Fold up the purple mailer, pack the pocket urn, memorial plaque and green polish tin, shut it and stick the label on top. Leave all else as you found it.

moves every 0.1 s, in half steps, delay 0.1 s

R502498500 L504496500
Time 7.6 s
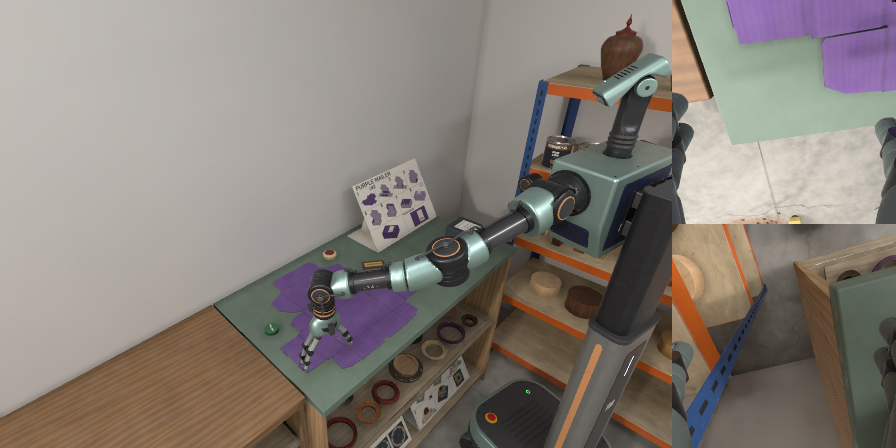C531 R686740623500600500414500449126t500425646i512574647m488574647e724707558 L481725453500600500586500551126t500575645i512426647m488426647e559648451

Lt500502499i500498499m500498499
Lt500510494i500490495m500490495
Lt500519488i500480489m500480489
Lt500523483i500476484m500476484
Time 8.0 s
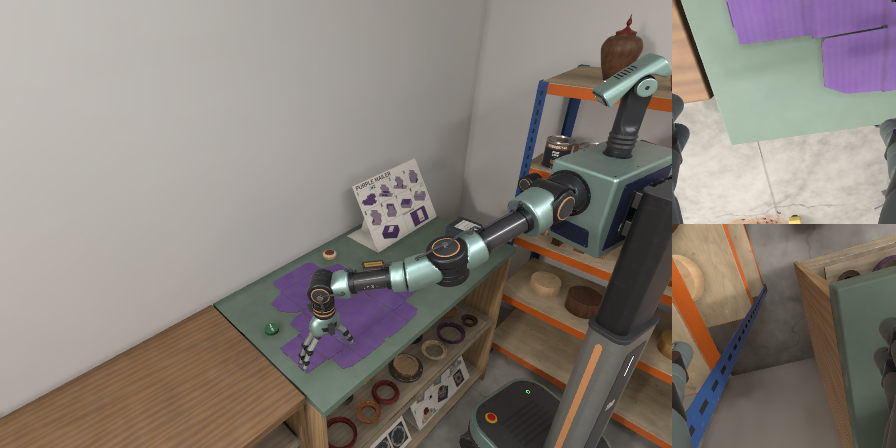C531 R685740623500600500414500449126t500425646i512574647m488574647e724707558 L481725453500600500586500551126t500581642i512421644m488421644e559648451

Lt500518485i500481486m500481486
hold
hold
hold
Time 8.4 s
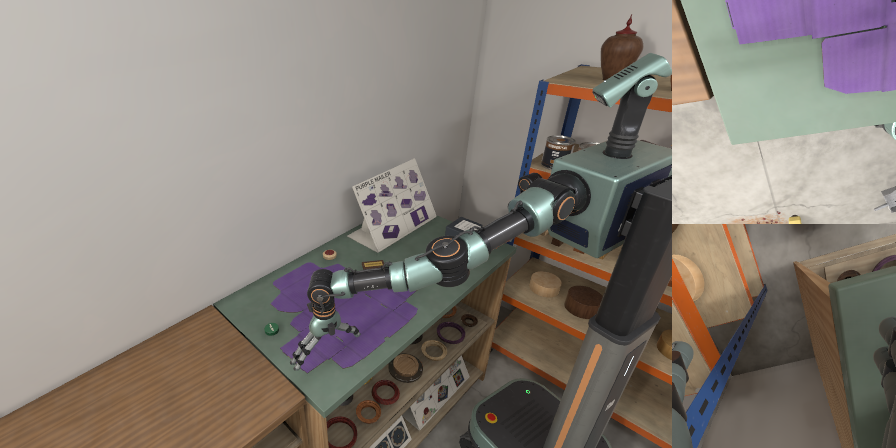C531 R685740623500600500414500449126t500425646i512574647m488574647e724707558 L481725453500600500586500551126t500601626i512400630m488400630e559648451

hold
Rt500498499i500503499m500503499
Rt500490494i500510495m500510495
Rt500481487i500520488m500520488
Rt500477483i500524484m500524484
Rt500481485i500520486m500520486
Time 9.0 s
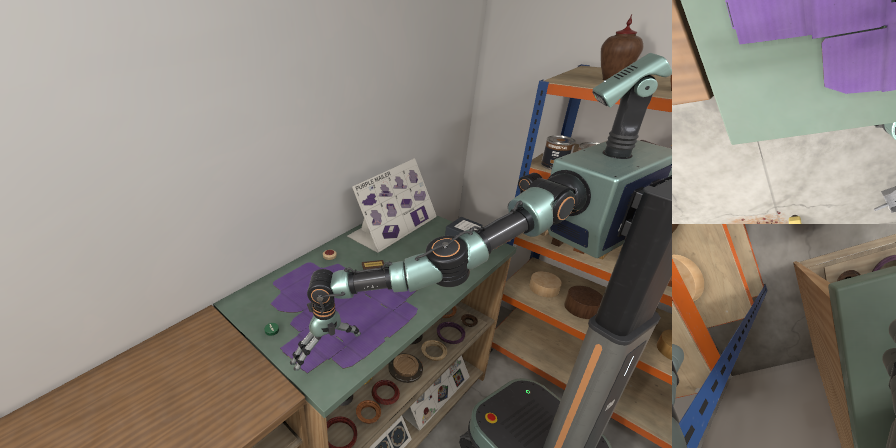C531 R685740623500600500414500449126t500416640i512583642m488583642e724707558 L481725453500600500586500551126t500602626i512400630m488400630e559648451

Rt500490491
Rt500496496
hold
Rt500501500i500499500m500499500 Lt500499500i500501500m500501500
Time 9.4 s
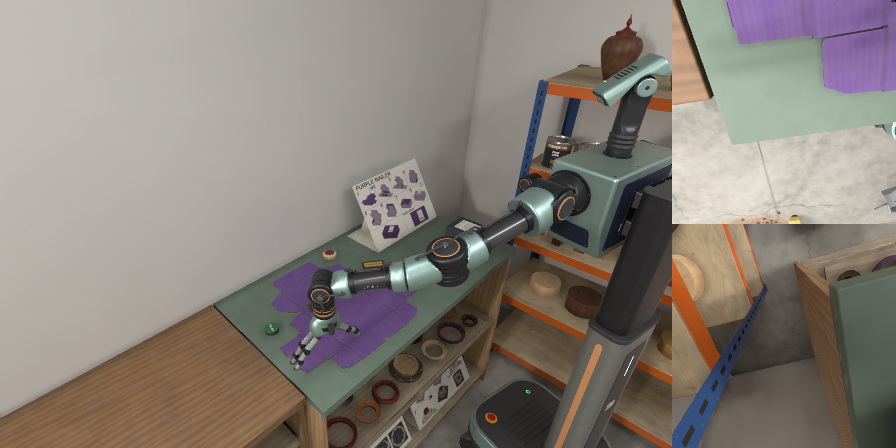C531 R685740623500600500414500449126t500398626i512602629m488602629e724707558 L481725453500600500586500551126t500602626i512400630m488400630e559648451

R497494506505500506500t500509508i500490506m500490506 L515494531504516496500t500491508i500510506m500510506
R484484520511500511500t500512510i500487508m500487508 L531490579511544489500t500488510i500513508m500513508
R477476531516498514500t500512510i500487508m500487508 L542484612515562486500t500488510i500513508m500513508
R475474533516498516500t500512509i500488508m500488508 L549482619517566486500t500489509i500511508m500511508
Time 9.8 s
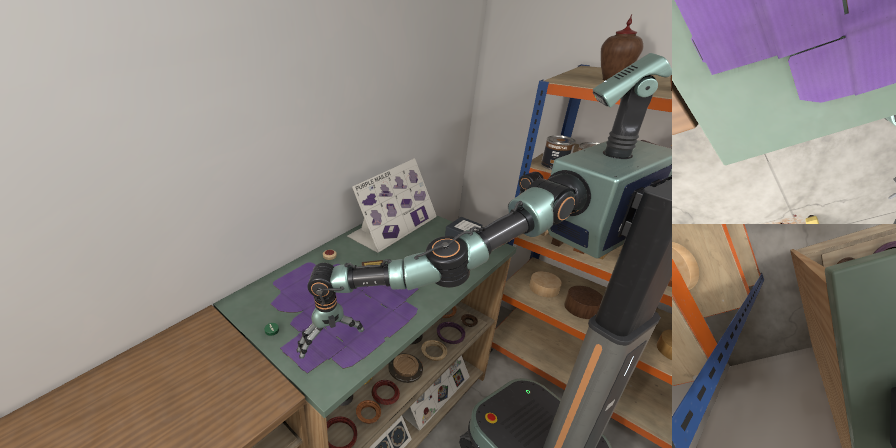C531 R683738626495600505414499449126t500407633i512592635m488592635e724707559 L485724465506600504595493531126t500593633i512410636m488410636e559648451

R475474531514498517500t500511508i500488508m500488508 L553482615517564488500t500490508i500511508m500511508
R475472529512500515500t500511507i500489507m500489507 L553480615519564492500t500489507i500511507m500511507
R475470529505500511500t500511506i500489506m500489506 L555480615522564496500t500487506i500514505m500514505
R475470527499498510500t500510504i500489504m500489504 L554480613522562498500t500488504i500514503m500514503
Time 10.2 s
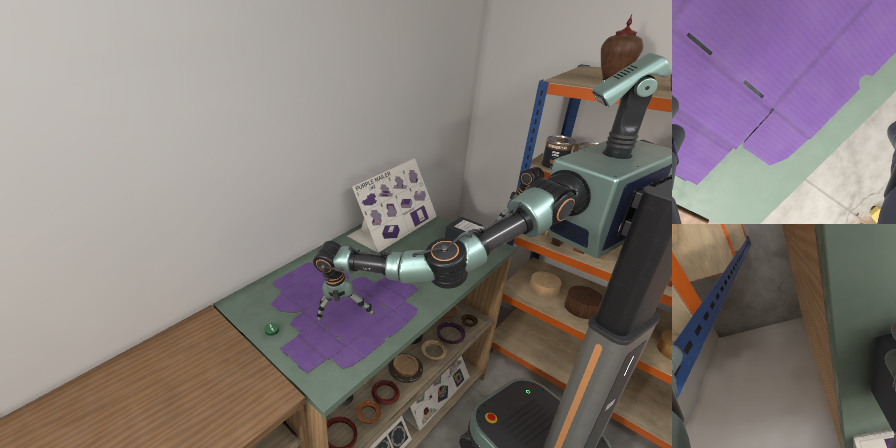C531 R676732633484598514415494448126t500420643i512579644m488579644e724706561 L496721491517598511597485481126t500580643i512423645m488423645e559651453

R475468525497498508500t500508502i500489502m500489502 L556480613520560500500i500511501m500511501
R475468525495498509500t500506501i500488501m500488501 L558480612522560502500i500511500m500511500
R473468525495498509500t500504500i500488500m500488500 L558480610524560501500t500497500i500511499m500511499
R473468525493498507500t500506500i500489500m500489500 L560480608525560503500t500493500i500511500m500511500
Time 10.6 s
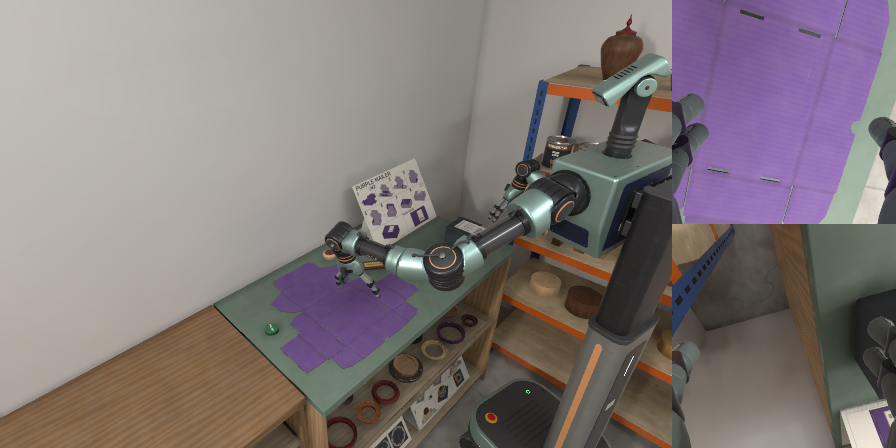C531 R670726639478597511416487447117t500430646i512564647m488564647e721703570 L508717516523596517578492438115t500570646i512439647m488439647e560658458

R470468523491498507500t500509499i500489499m500489499 L562478612527560505500t500489500i500511500m500511500
R470470523491498509500t500509500i500489500m500489500 L562478608527556507500t500489500i500512500m500512500
R470470523491498509500t500509500i500488500m500488500 L564478608527556509500t500490500i500511500m500511500
R470468523489498509500t500508500i500488500m500488500 L568476607527556511500t500491500i500512500m500512500
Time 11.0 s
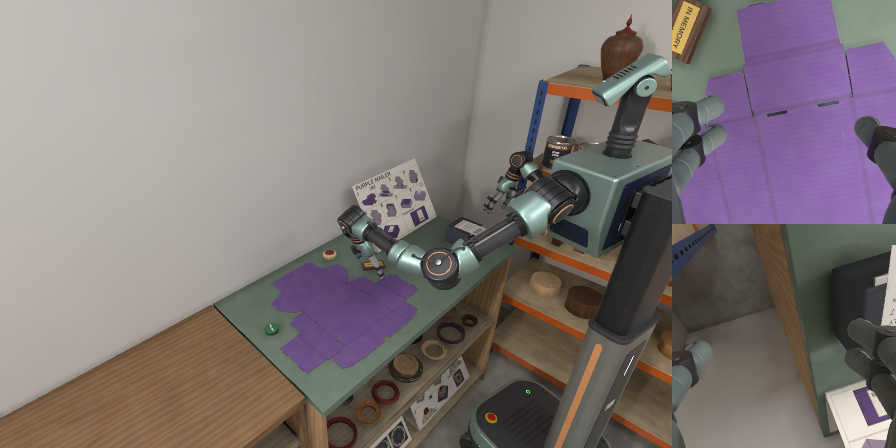C531 R663719644472596505418479447093t500440646i512550647m488550647e716699579 L521713540528593524543510410089t500559646i512453647m488453647e561667469

R470468519489498511500t500509500i500488500m500488500 L568476607529556511500t500491500i500512500m500512500
R470466517489498511500t500509499i500488500m500488500 L568476609529556511500t500491500i500505500m500505500
R471466515487498511500t500510499i500495500m500495500 L568478603527552511500t500490500i500505500m500505500
R469462515487500513500t500510500i500495500m500495500 L570476605530554513500t500490500i500504500m500504500
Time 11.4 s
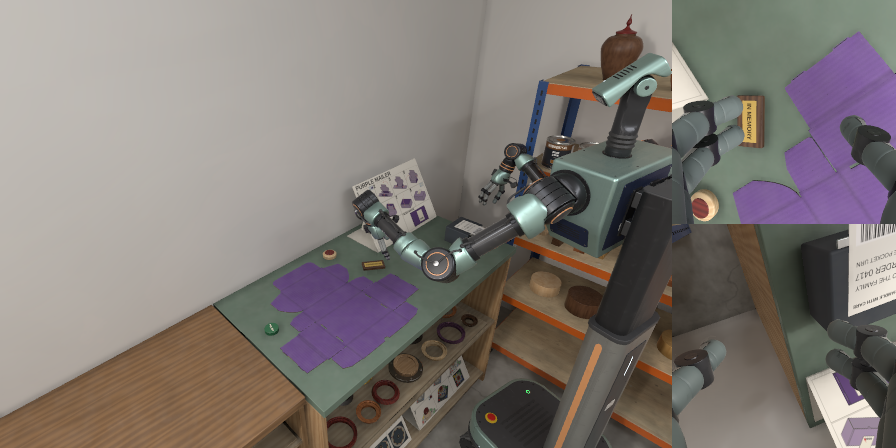C531 R656713649466594496421469448069t500451646i512537647m488537647e713693588 L535708564532590530502531405068t500548646i512463647m488463647e565676485

R470464517490500515500t500510500 L570476605530554513500t500490500
R470464517490500515500t500511500 L572474607530552513500t500500499i500501500m500501500
R472468517490502515500t500506499i500494499m500494499 L570476603530550515500t500494499i500506499m500506499
R470466519490502517500t500503500i500499500m500499500 L572476605532550517500i500501500m500501500
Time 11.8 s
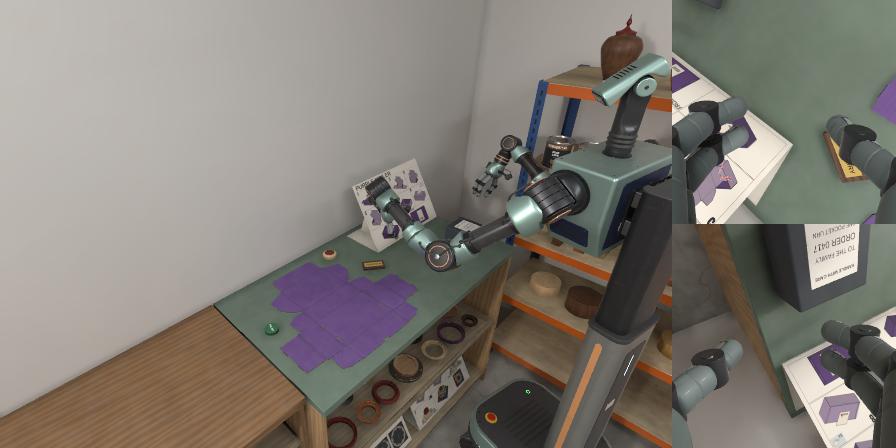C531 R648705652456589488425456451053t500463645i512534647m488534647e710687595 L550703587537586536463549421056t500540646i512467647m488467647e573682504

R472468519490502517500t500504500i500497500m500497500 L571476601532548517500t500495500
R472466517490502515500t500502500i500502500m500502500 L573474601532548517500t500497500i500501500m500501500
R479474512493502511500t500501500 L554480573523536512500i500499500m500499500
R490488503497502506500 L525490529511516505500
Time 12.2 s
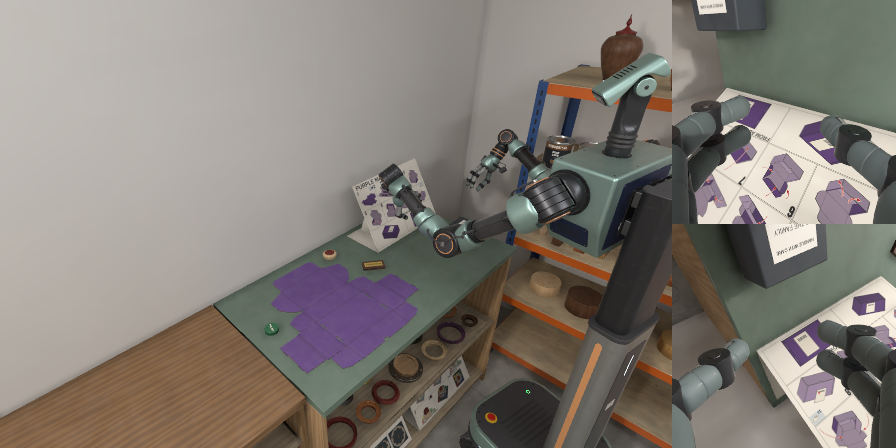C531 R641698657446582482430444456048t500466645i512532646m488532646e708681601 L566698609541581541433557453049t500534645i512469647m488469647e583681523

hold
Li500499500m500499500
hold
hold
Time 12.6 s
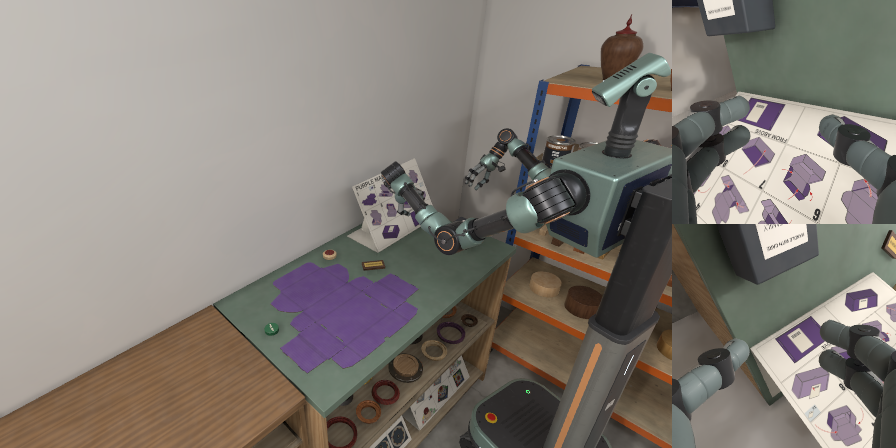C531 R640698657444581482430442457050t500466645i512533646m488533646e708680602 L567698611541581542431558457049t500534645i512468647m488468647e585681526

L502498500
R504498500 L502496498
hold
hold
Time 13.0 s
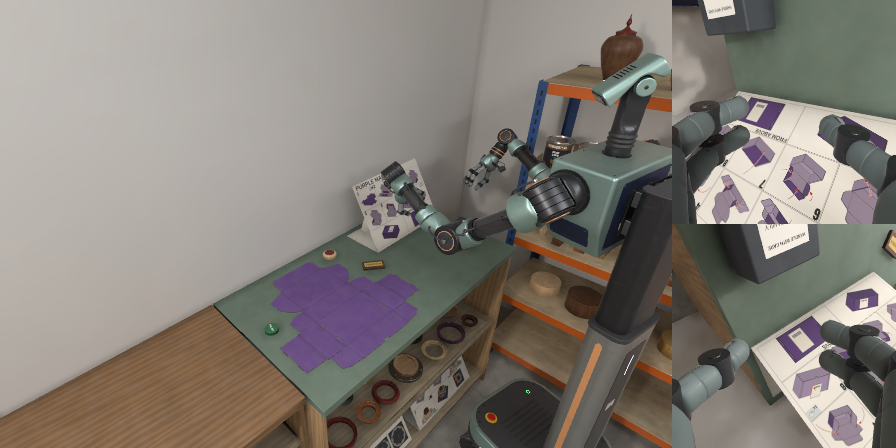C531 R641698657444581482430442457050t500466645i512533646m488533646e708680602 L567698611541581542431558457049t500534645i512468647m488468647e585681526

hold
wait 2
B499505501
B498512502
L500498496 B496521504
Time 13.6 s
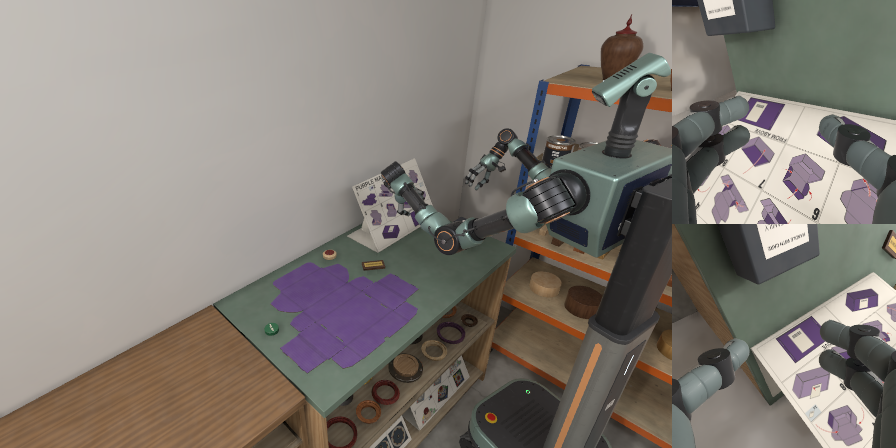C531 R640698657444581482430442457050t500466645i512533646m488533646e708680601 L567697611541581541431558456049t500534645i512468647m488468647e584681525

R495496492 B494528506
B493536507
B492543508
L500498496 B490549510
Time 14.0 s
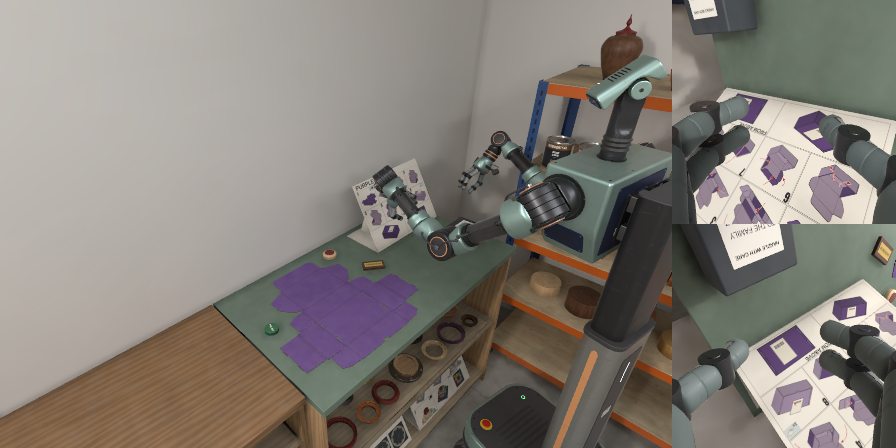C531 R629698648444581481431442456050t500466645i512533646m488533646e697680594 L556697601541581542431558455049t500534645i512468647m488468647e575681516

B489553511
B489558512
R502496496 B488562512
B487567513
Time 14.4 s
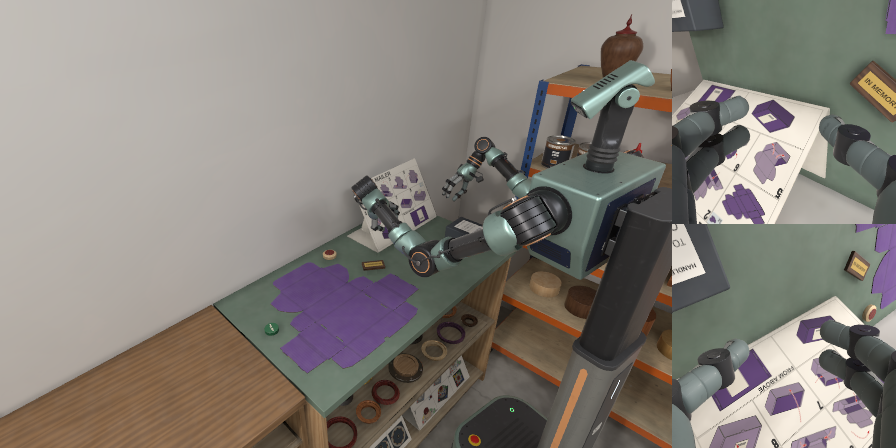C531 R607698630445581479433442454050t500466645i512533646m488533646e677680579 L536697581539581543433558453049t500534645i512468647m488468647e558681497

B486568514
B486570515
B486570514
B486569514
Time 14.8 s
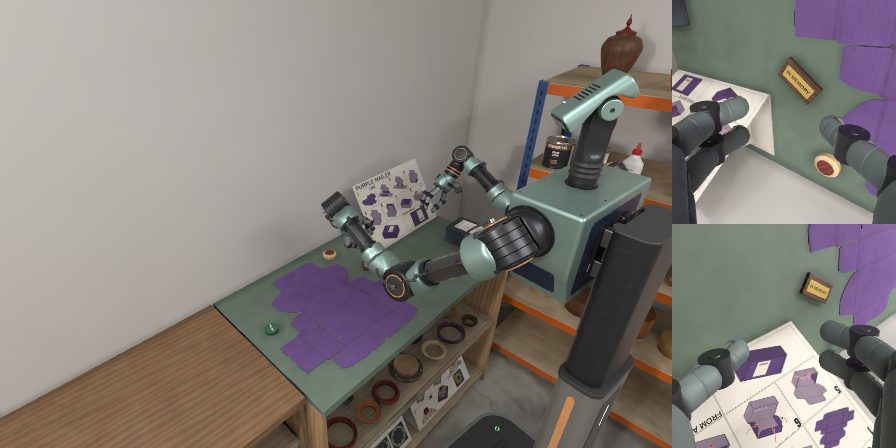C531 R579698606446581477434442451050t500466645i512533646m488533646e652680558 L510698554538581545435558451049t500534645i512468647m488468647e535681471

B486568514
B487564513
B488562512
B489556511
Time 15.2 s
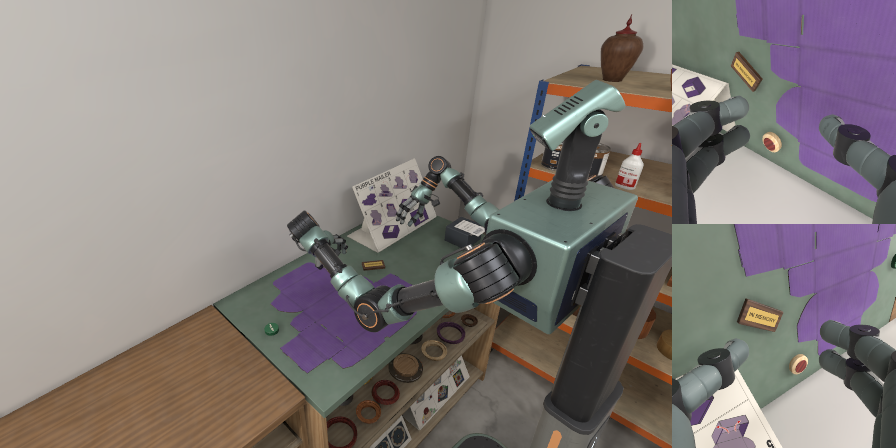C531 R553698581447581475437442448050t500466645i512533646m488533646e627680536 L485698526536581547437558448049t500534645i512468647m488468647e514681444

B490552511
B491547510
B492539508
B494531506
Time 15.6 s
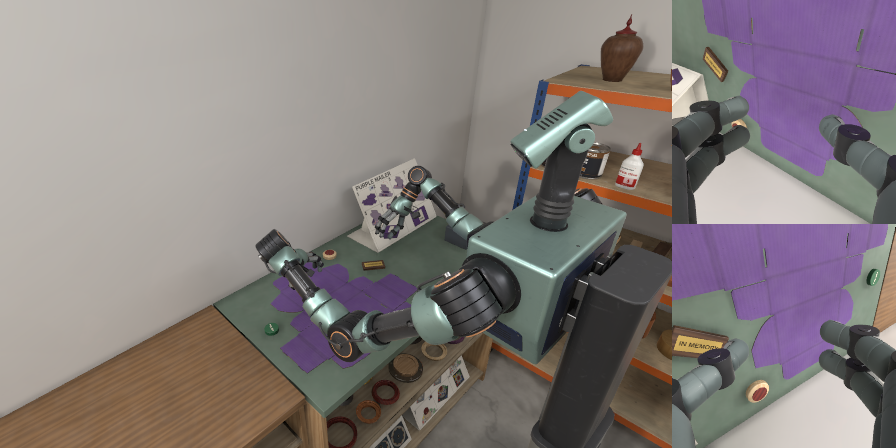C531 R532698561448581473438443446050t500466645i512533646m488533646e608680518 L467698504534581548439558446049t500534645i512468647m488468647e499681423

B495525505
B497517503
B498509502
hold
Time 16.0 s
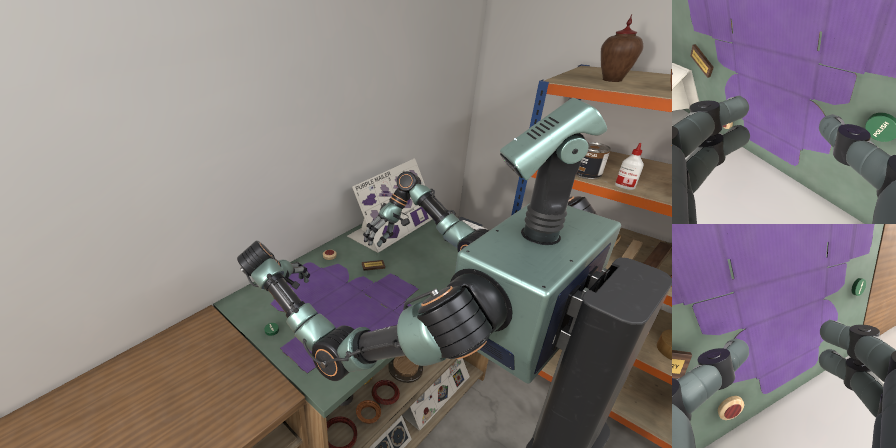C531 R523698551449581472439443445050t500466645i512533646m488533646e600680509 L458698492534581548440558445049t500534645i512468647m488468647e492681413

hold
hold
hold
hold
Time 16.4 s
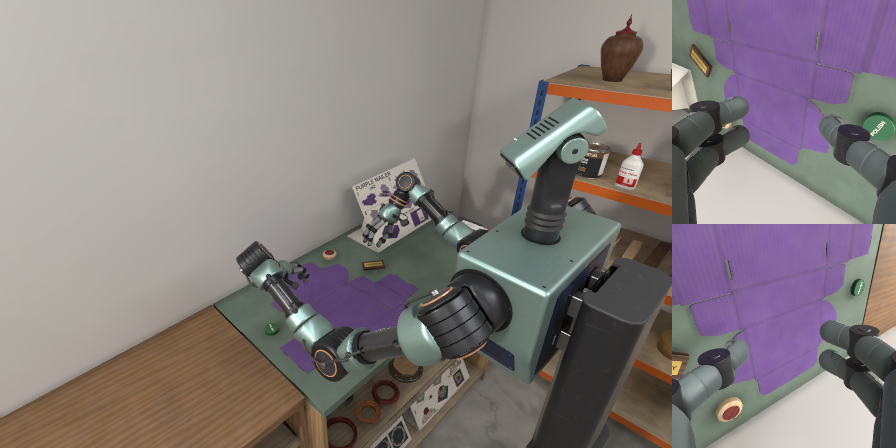C531 R523698551448581472439442445050t500466645i512533646m488533646e599680509 L458697492533581548440558445049t500534645i512468647m488468647e491681412

hold
R502502498 L502502498
R502516500e498514502 L502516500e498514504
R504534500e498532502 L504532500e498532504
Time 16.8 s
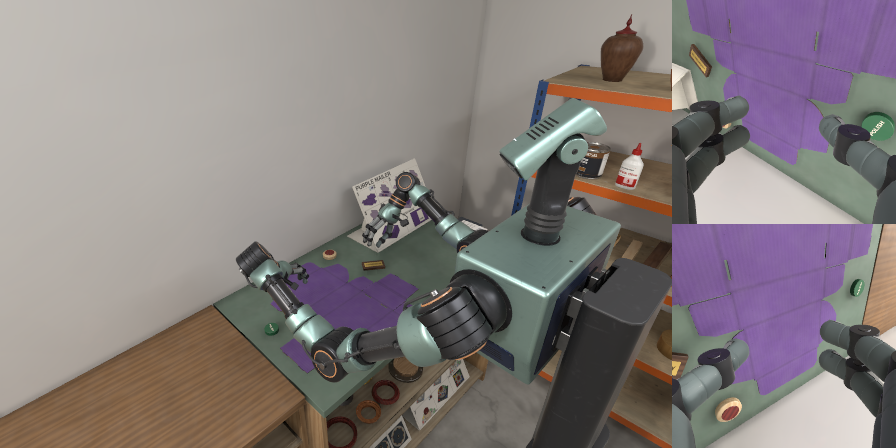C531 R522698550448581472439442445050t500466645i512533646m488533646e599680509 L458698492533581548440558445049t500534645i512468647m488468647e491681412

R502544500e498542500 L502544500e500542502
R502544498e498540500 L502544500e500542502
R502538498e498538502 L502538498e498538502
R502526498e496532502 L502526498e496532504
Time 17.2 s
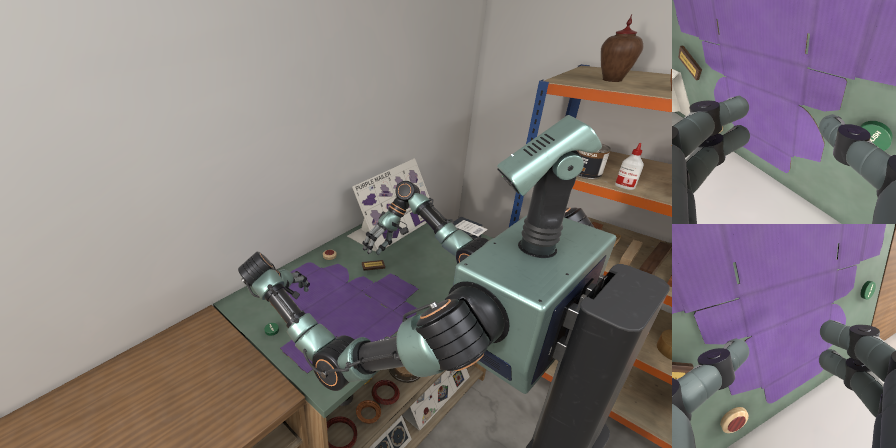C531 R522707551448581472439442445050t500466645i512533646m488533646e599688508 L458707492533581548440558445049t500534645i512468647m488468647e491689412

hold
L502498498
hold
hold
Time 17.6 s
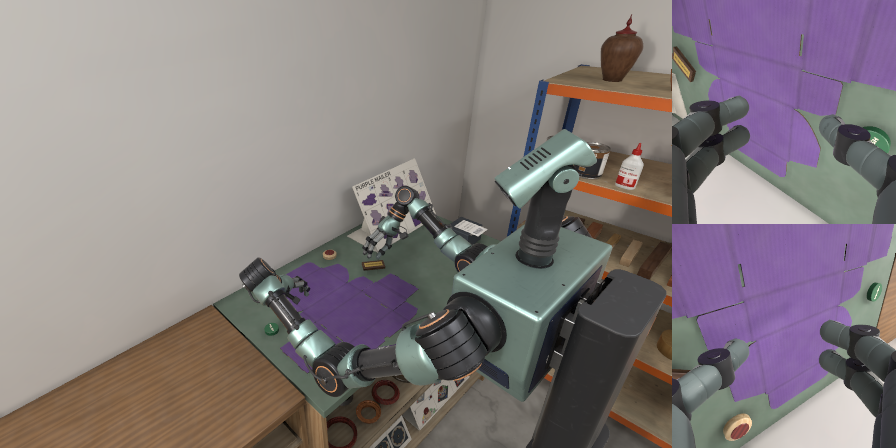C531 R522710551448581472439442445050t500466645i512533646m488533646e599693509 L458710492533581548440558445049t500534645i512468647m488468647e491694412

hold
R496528515502502502500 L496526515502498502500
R489554529 L489554529502496504500
R488566538504502504500 L488568536502496504500
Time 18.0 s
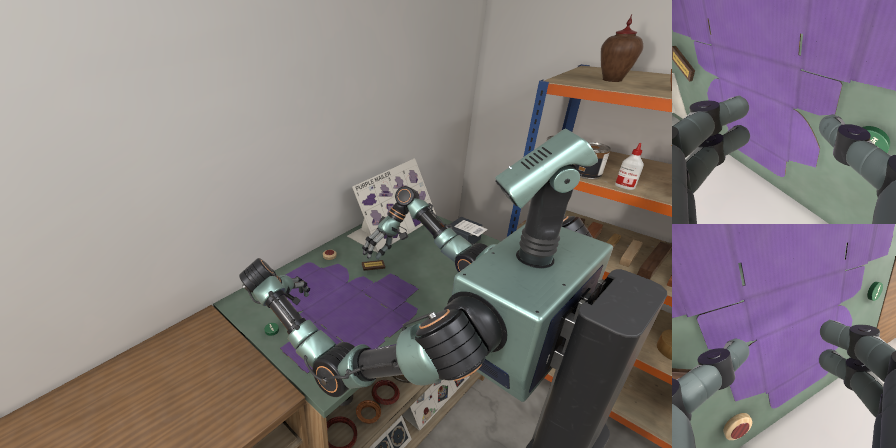C531 R522713552448581473439443445050t500466645i512533646m488533646e599693509 L458712493533581549440558445049t500534645i512468647m488468647e492694412

R488562538 L488562536504496504500
R490564533504502504500 L490564533504496504500
R489564529504504504500 L491564529505496506500
R492568521 L494568521
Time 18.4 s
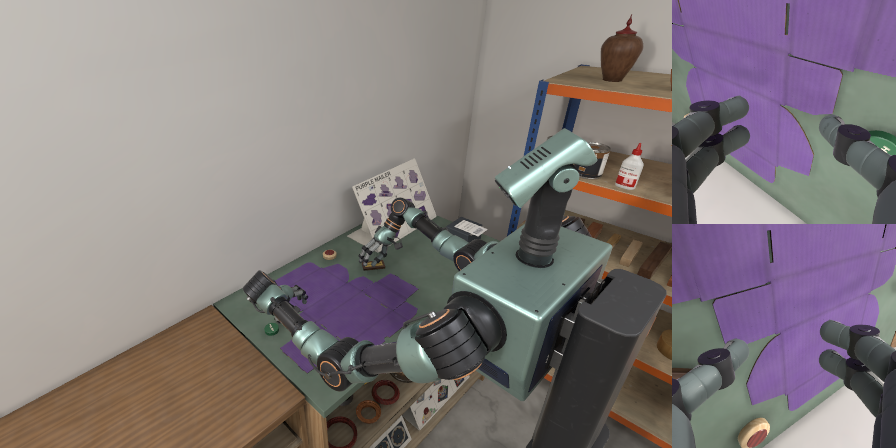C531 R519727560446580475440442445050t500466645i512533646m488533646e598690511 L454727501530580552440558445049t500534645i512468647m488468647e494693416

R497568510502502502500 L497566510
R496554502 L501554506500498502500
R495534494 L504534504
R493514489502500500500 L511516505
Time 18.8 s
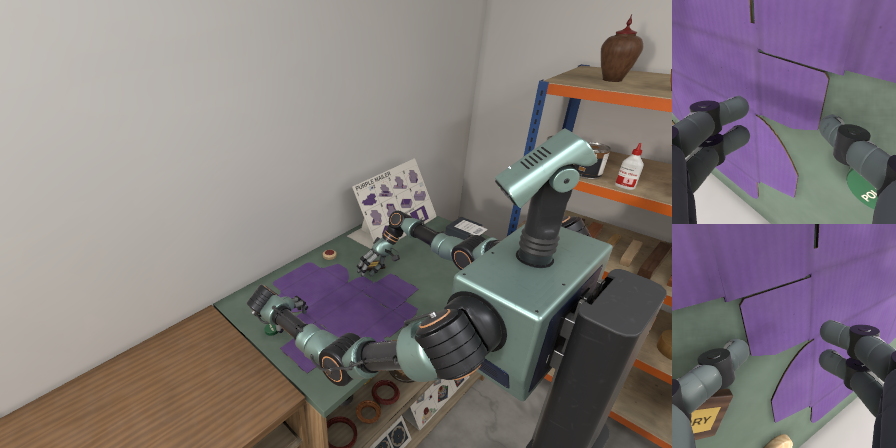C531 R517742564445580477440442445050t500466645i512533646m488533646e596687512 L453741505528580553440557445049t500534645i512468647m488468647e495693418

R492504485 L515504506
R490502483 L517502510t500502501
R490500485t500497501 L513500509
R493492489 L511492505t500503501
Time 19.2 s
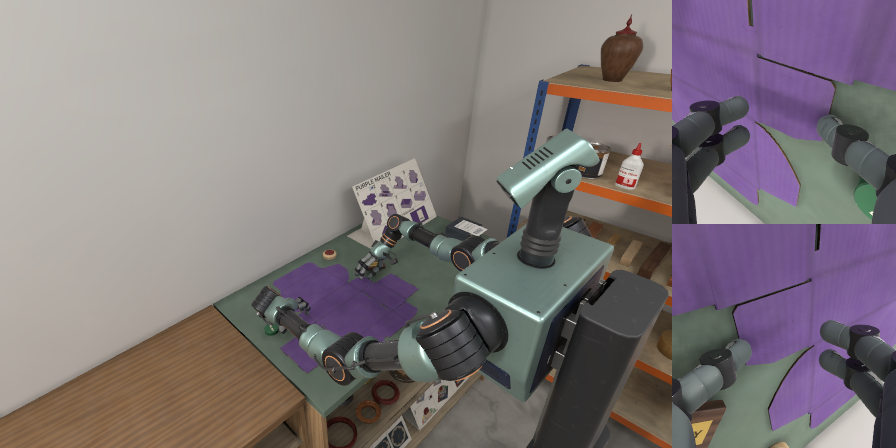C531 R515743562445580478440443444048t500468645i512533646m488533646e595687511 L455743507527580553439557445048t500532645i512468647m488468647e496693419

R495482490t500498501 L509482505502500498500
R495470490496500504500t500500501 L509468505504500496500
R493456489493500509500t500502500 L511454505507500491500t500498500
R490448483487500513500t500505500 L517448508513500487500t500496500
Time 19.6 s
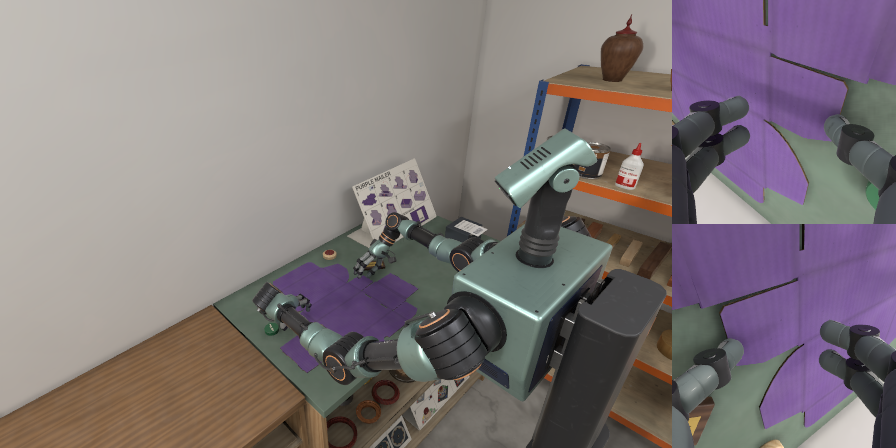C531 R514740561444580477440442445055t500461646i512533646m488533646e595688510 L456740508527580554440558444054t500538646i512468647m488468647e497694419

R481444476482500518500 L524446516518500482500t500493500
R472454467478498522500t500509499 L533456525522502478500t500491499
R463470460477498525500t500511499 L542470534521502476500t500489499
R457492452476498523500t500512499 L549492541519500474500t500489499
